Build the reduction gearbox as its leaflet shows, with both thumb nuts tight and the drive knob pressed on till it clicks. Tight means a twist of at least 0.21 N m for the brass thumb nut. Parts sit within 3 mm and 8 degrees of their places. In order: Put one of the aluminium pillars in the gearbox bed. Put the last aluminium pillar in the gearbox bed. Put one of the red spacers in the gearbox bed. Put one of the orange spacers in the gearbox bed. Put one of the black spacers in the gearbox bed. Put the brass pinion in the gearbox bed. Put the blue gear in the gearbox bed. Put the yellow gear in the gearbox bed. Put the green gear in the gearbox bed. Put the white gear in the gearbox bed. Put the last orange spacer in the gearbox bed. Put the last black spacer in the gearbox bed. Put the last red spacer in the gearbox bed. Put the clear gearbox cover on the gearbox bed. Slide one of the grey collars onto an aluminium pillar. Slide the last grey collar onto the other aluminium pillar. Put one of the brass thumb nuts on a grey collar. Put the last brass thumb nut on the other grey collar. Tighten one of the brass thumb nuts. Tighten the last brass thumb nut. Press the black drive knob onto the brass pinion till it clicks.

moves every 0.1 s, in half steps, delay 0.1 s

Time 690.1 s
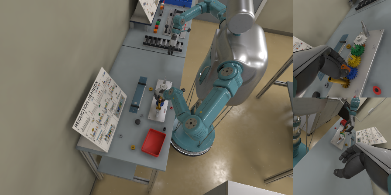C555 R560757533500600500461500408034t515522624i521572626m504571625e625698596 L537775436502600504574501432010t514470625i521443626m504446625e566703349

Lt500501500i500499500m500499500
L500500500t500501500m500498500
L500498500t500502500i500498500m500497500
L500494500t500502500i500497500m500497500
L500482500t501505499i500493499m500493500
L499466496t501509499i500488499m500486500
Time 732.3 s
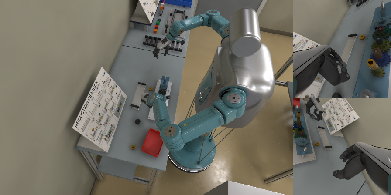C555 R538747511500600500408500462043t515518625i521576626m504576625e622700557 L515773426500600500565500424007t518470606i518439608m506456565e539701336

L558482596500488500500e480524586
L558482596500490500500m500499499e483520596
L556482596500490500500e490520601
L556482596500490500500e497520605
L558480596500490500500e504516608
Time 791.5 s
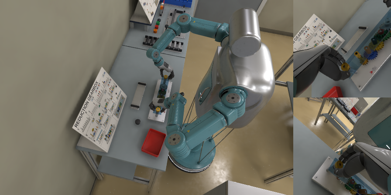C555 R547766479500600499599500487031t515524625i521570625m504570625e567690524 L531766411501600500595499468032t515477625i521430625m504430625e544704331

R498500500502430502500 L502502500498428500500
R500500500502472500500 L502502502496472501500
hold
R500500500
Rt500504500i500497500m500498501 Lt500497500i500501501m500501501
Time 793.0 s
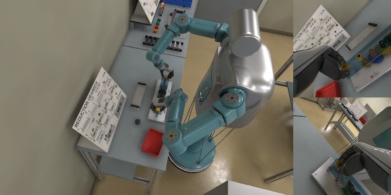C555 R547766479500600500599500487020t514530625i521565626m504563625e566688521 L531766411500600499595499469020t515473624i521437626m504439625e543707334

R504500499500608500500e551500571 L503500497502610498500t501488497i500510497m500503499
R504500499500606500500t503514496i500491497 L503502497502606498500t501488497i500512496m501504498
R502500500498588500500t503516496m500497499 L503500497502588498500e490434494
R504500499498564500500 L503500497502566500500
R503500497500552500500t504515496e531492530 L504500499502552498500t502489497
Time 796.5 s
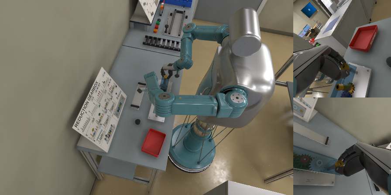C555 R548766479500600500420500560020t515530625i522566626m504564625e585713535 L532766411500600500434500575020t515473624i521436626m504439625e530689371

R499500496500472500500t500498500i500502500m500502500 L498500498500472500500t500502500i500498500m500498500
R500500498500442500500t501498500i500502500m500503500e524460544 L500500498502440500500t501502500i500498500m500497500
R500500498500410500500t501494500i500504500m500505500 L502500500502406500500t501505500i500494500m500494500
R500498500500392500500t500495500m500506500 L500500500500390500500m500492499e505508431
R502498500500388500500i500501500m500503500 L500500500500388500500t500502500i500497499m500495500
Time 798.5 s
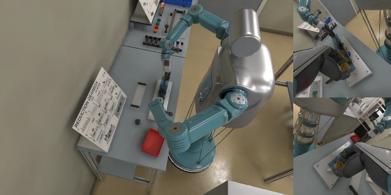C555 R547766479500600500508500400032t515523625i522570626m504570625e590687547 L531767410500600499488499401031t515476624i521430625m504430625e540681328

R500500500502448500500 L504500501502450500500
R500500500500442500500 L502500500502442500500
R500500500500436500500 L498500500500434500500
R498500500500430500500 L496500501498426500500
R498500500502416500500e447498444 L496500501498412502500
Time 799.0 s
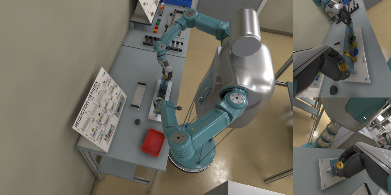C555 R547766479500600499557500418032t515523625i522570626m504570625e581691540 L532767411501600499539499408031t515476624i521430625m504430625e545688323

R498502500502400500500 L496500499500398502500e499564523
R498500500500392502500 L496498501500390502500
R498500500500390502500e454492432 L498498502500388502500
R498500502502388500500e456480430 L500500502498388502500
R498500500502394500500 L500500500498394502500
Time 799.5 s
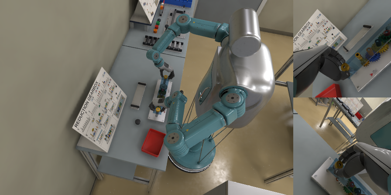C555 R547766479500600499600500497032t515523625i522570626m504570625e568690524 L531766411501600501597499478031t515476624i521430625m504430625e544705331

R498500500502430500500 L502500500498430500500e489538568
R500500500500472502500 L504502501498472500500
L502502502
hold
Rt500504500i500495500m500497500 Lt500498500i500502500m500502500
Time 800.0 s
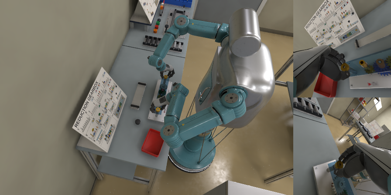C555 R547766479500600500593500538032t515523625i522570626m504570625e563688516 L532766411500600500598500519031t515476624i521430625m504430625e541713344

Rt500506500i500492500m500495500 Lt500496500i500505500m500505500
Rt500506500m500495500 Lt500496500m500505500
R500500500500502500500t500506500i499497499m500495500 Lt500496500i500505500m500505500
R498500500500504500500t500501500m500495500 L500500500500504500500t500501500i500505500m500505500
R498500500500512500500m500495500 L500500500500512500500i501500500m500505500
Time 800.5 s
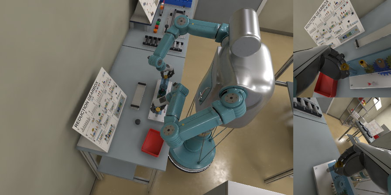C555 R547766479500600500593500537022t515528625i521566626m504564626e563688516 L532766411500600500598500519023t515473624i521434626m504436625e541713344

R500500500500526500500t500505498i500493498m501499499e504498507 L500500500500526500500i500499500m500505500
R500500500500558500500t501511497i500490498m501498498 L500500500500558498500t500496499i500503499m500501499
R500500500500590500500t501515496i500488497m501497498 L500502500500590498500t501492499i499507499m500501499
R502500500500606500500t502513497i499490498e534508560 L502502500500608500500t501488498i500509498m501502498e523436411
R502500500500610500500i499490497 L502500500502610500500t501488497i500510497m501503498
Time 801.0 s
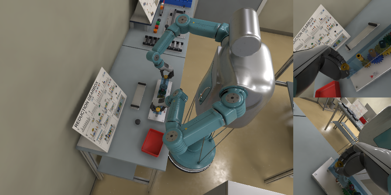C555 R547766479500600500599500487020t514529624i522564626m504563625e566689521 L531767411500600499595499469020t515472624i521435626m504439625e543707334

R502500500500608500500t503513497e551500571 L504500499502610498500t501488497i500510497m500504499
R502500500498606500500t503511497i499491497m500498499 L504500499502606498500
R500498500498588500500i499492498 L504500499502588498500i499511497e490436494
R502498500500566498500t503513497i499491498 L502500500502566498500
R502500498500552500500m500497499e531490530 L502500500502552498500
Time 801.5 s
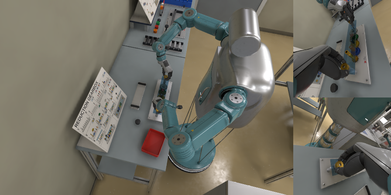C555 R547766479500600500552500415020t514529625i522564626m504563625e579689539 L532767411500600499534499406019t514471624i521435626m503439625e545690322

R502500498500548500500i499490497 L504500499500548498500
R502500500498548500500 L502500498500548500500e478458531
R502500500498548500500 L500500498500548500500e489492517
R502500500500548500500 L502500498500548500500e500526500
R502500498500546500500 L502500498500550500500e502544500
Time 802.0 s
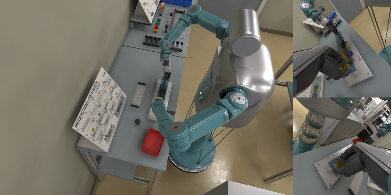C555 R547766479500600500509500400020t514529625i522564626m504563625e587687546 L531767411500600500491500400019t515471624i521436626m503439625e541680328

R500500498500546500500t505514496 L502500498500550500500
R500500500500548500500t505515496i499490497e508466507 L502500498498550500500
R500500500500550500500 L502500498498550500500
R502500500500550500500e502464502 L502500498500550498500
R503500497500548500500i499489497e512490508 L502500498500550498500
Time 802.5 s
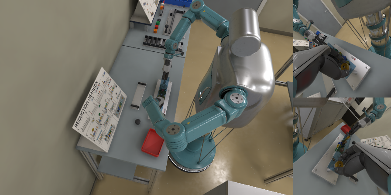C555 R547766479500600500466500406020t516529625i522564626m504563625e591680549 L532767411500600500449500414019t515471624i521436626m503439625e539688331

R503500497500550498500 L502500498500552500500
R503500497500560498500 L502500498498558500500
R502500498500568500500 L502500498498566500500
R502502498500574500500 L502500498500572500500
R502502498502588500500 L501500496500586500500t502492499i500508498m501503499e479502570
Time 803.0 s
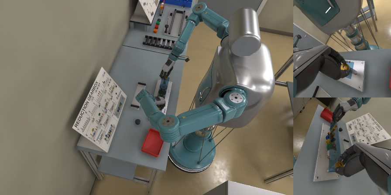C555 R547766479501600500424500435020t514529625i522564626m504563625e598687552 L532767411501600500412501452019t514471624i521436626m503439625e535691342

R502500498502604500500 L501500496500600502500t502491498
R500500498500612502500e460566460 L500500498498610502500t503490498i499509498e483494588
R500500498500612502500 L500500498498612500500t503488497i499509497
R502500498502612502500 L500500498498610500500t502491498i499507498e491480580
R502500498502606500500e439564421 L498500498500602500500m500502499
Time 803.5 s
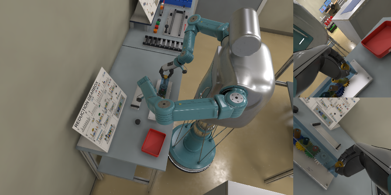C555 R547766479500600499403500523020t515529625i522564626m504563625e593704545 L532767411501600500410501543019t515472625i521436626m504439625e530691362

R502500498502568500500 L498500498500566500500
R502500498502528500500
L500500498t502490498i500509498
R502500498502500498500 Lt502489497i500509497m500503499
Rt504511497i499491497m500497499 Lt502487497i500510497
Rt501504499i500497499m500499499
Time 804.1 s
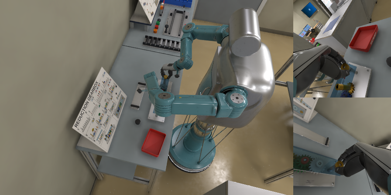C555 R547766479499600500420499560020t515530625i522565626m504563625e585713534 L532767411500600500433501575019t515472625i521436626m504439625e530688371

R502500498500496498500t500499500i500501500m500501500
R502500498500488498500t500498500i500501500m500501500
R500500498502472498500t500498500i500501500m500502500
R500500498502440498500t500497500i500502500m500502500
R502500500500410498500t500495500i500506500m500506500e547444565
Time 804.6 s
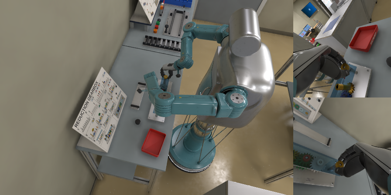C555 R547766479500600500414500552024t514528625i522567626m504566625e586711536 L532767411500600500433501575019t515472625i521436626m504439625e530688371

R502500502500394500500i500504500m501505500
R503500503500390500500t501498500i499502499m500503500
R500502502500390498500i499499499e545432543
R500500502500394498500m500499500
R498498502498414500500
